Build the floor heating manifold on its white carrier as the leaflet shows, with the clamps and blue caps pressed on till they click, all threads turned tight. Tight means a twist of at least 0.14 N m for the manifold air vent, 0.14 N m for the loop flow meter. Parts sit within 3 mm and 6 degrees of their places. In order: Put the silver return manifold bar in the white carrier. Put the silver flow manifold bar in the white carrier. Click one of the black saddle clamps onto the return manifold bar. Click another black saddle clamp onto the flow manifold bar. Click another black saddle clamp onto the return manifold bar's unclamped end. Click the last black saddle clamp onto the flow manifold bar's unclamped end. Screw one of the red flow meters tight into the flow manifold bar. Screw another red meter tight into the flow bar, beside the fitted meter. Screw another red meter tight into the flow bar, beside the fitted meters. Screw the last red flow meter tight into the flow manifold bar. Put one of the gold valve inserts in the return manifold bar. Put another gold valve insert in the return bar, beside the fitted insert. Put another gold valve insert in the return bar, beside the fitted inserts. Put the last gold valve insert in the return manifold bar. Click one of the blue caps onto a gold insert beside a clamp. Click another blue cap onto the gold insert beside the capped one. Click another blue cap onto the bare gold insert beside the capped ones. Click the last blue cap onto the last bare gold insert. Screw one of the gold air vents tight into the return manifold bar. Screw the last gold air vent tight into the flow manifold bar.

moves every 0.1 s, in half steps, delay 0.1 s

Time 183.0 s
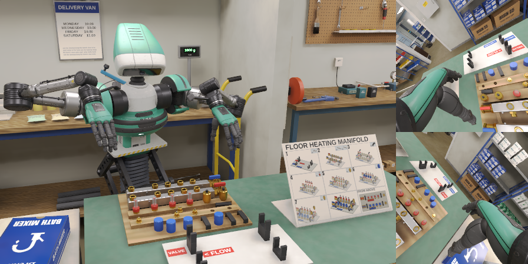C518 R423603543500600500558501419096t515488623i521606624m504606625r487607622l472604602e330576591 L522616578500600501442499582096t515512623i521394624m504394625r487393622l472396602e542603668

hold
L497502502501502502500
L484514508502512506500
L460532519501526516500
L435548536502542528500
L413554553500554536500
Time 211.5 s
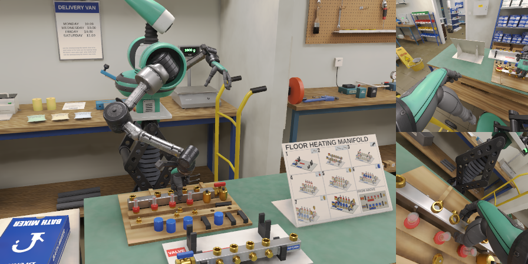C518 R480666572500600500470500595032t515522624i524569626m507569626r490540566l478539560e423595589 L523588715474584453415503553096t515512623i521394624m504394625r487393622l472396602e457587799

Rt500501500i500499500m500498499
Rt501513497i499492498m499491498r500500499l501500499
Rt502527492i498484496m499484495r500500497l501500497
Rt504536485i498480493m499480491
Rr500500497
Rt504537485i498480493m499480491r500500497l501500498
Rm499480492l501500498
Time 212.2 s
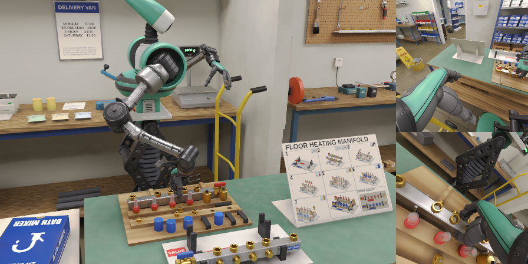C518 R480666572500600500470500595028t515525624i524567625m507567625r490540562l479539557e424595589 L523588715474584453415503553096t515512623i521394624m504394625r487393622l472396602e457587799

Rr500500497l500500498
Rl500500498
Rr500501497l500500498
R500496500
R500480500r500501498l500501498
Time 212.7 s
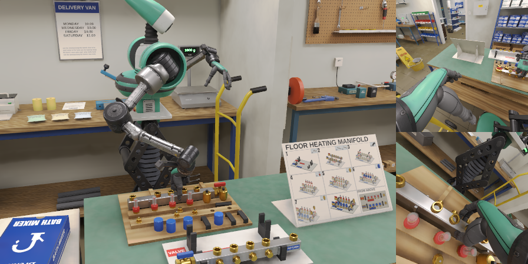C518 R480666572501600500470500596028t515525624i525567625m507567625r490541558l479540553e423595589 L523588715474584453415503553096t515512623i521394624m504394625r487393622l472396602e458587799

R499460498
R500432500500502500500
R502410496500508500500r500501499l500501499
R518414476500536500500
R532434455500566500500
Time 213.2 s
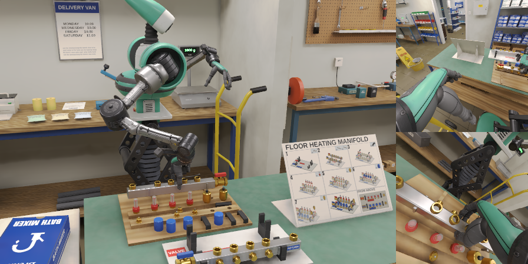C518 R482650570501600499481501598028t514524624i525567625m507567626r490542556l478541551e421592589 L523588715474584453415503553096t515512623i521394624m504394625r487393622l472396602e458587799

R541456442500584500500t506537485r499501499
R543468438500588500500
R544478440500588500500
R542482441499588498500
R542486441499588498500
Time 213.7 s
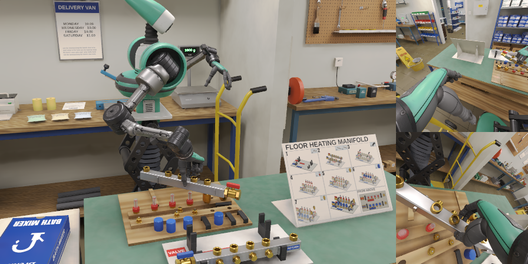C518 R492644556500600500548500588028t515524624i525567625m507567626r490543556l478541551e424596590 L523588715474584453415502553096t515512623i521394624m504394625r487393622l472396602e458587799

R542486441499588498500
R544488440497588499500
R544490440497588499500
R544490440499588498500
R544492440499588498500
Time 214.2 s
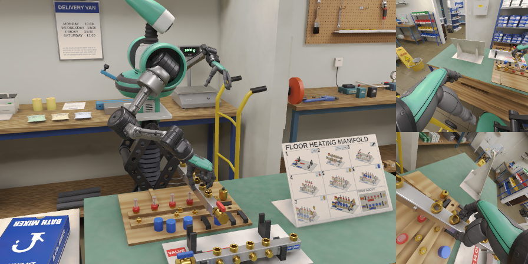C518 R503642539500600500598500520028t515524624i525567625m507567626r489543556l478541551e428603594 L523588715474584453415503553096t515512623i521394624m504394625r487393622l472396602e457587799

R544492440497586499500
R544494440497586499500
R544494440497588499500
R547496440497588499500
R547498440496586501500
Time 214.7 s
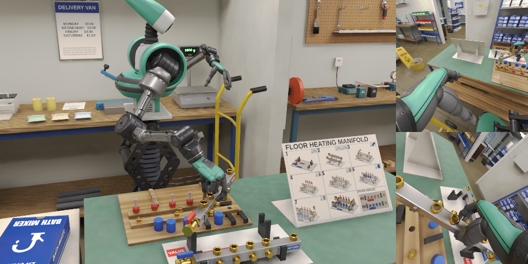C518 R514643523500600501583500445028t515524624i525567625m507567626r489543556l478541551e437608594 L523588715474584453415503553096t515512623i521394624m504394625r487393622l472396602e457587799

R545500441496584501500
R539502447496576501500
R535504455496564501500
R525506469496546501500
R517504482496530501500
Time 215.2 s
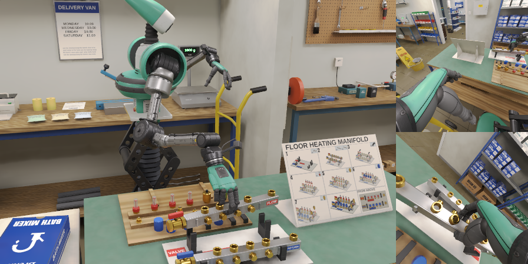C518 R523646510501600500536500407028t516524624i525567625m507567626r489543556l478541551e454612592 L524588715474584453415502553096t515512623i521394624m504394625r487393622l472396602e457587799

R509500492498514501500
R503494498498506501500
R500492500
hold
hold
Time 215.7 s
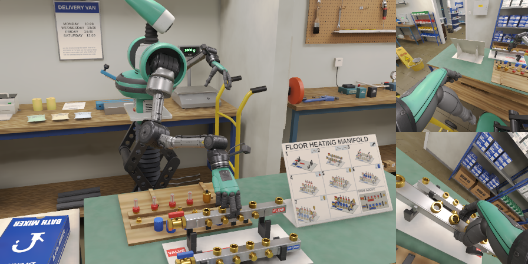C518 R524647508500600499529499404028t516524624i525567625m507567626r489543556l478541551e457612591 L523588715474584453415502553096t515512623i521394624m504394625r487393622l472396602e457587799

hold
hold
R499490503
hold
R499490503
hold
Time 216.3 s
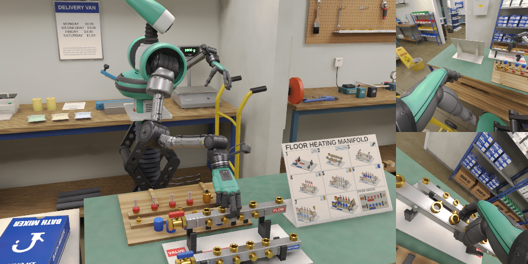C518 R525647508500600499529499404028t516524624i525567625m507567626r489543556l478541551e457613591 L523588715474584453415502553096t515512623i521394624m504394625r487393622l472396602e458587799

hold
R497508502500498500500
R496524501
R497530502
R499522503
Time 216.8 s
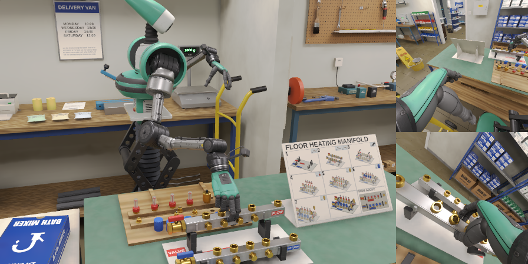C518 R524652508500600499530499405028t516524624i525567625m507567626r489543556l478541551e457613592 L523588715474584453415502553096t515512623i521394624m504394625r487393622l472396602e458587799

R499518503
R499516503
R499514503
R497512502
R497504502
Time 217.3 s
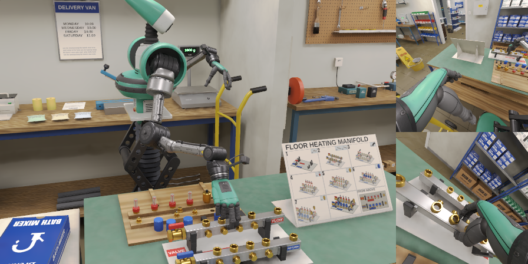C518 R524658508500600499530499405028t516524624i525567625m507567626r489543556l478541551e457614593 L523588715474584453415502553096t515512623i521394624m504394625r487393622l472396602e457587799

R499498503
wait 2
R499498503t502520494i498490497m499490496
R499496503t500499500i500499500m500499500
Ri500501500m500501500
Rt500499500i500501500m500501500
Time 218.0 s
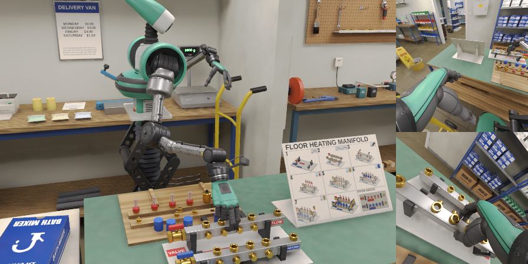C518 R524658508500600499530499405031t516522625i525568626m507568626r489543556l478541551e457614594 L523588715474584453415503553096t515512623i521394624m504394625r487393622l472396602e458587799

Rt500499500i500502500m500501500
Rt500498500i500502500m500502500
R498500501t500493500i500508500m500508499r500500503l500500502
Rt500491500i499511500m500512499r500499504l500499503
Rt499493500i499508500m499509499r500498507l501498506
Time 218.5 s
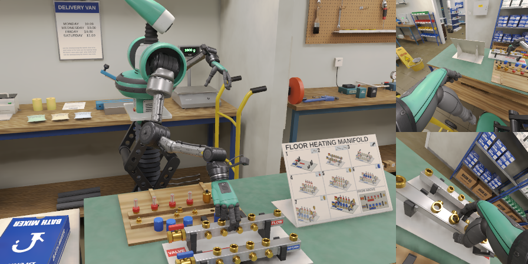C518 R524658509500600499530499405046t516516625i525577626m507577626r490542558l478541553e457614594 L523588715474584453415503553096t515512623i521394624m504394625r487393622l472396602e457587799

Rt499497500i499503500m499504500
Rr500500504l500500503
Rt500501500m500499500r500500502l500500502
Rr500500502
R500498500
R500492500r500500502l501500501
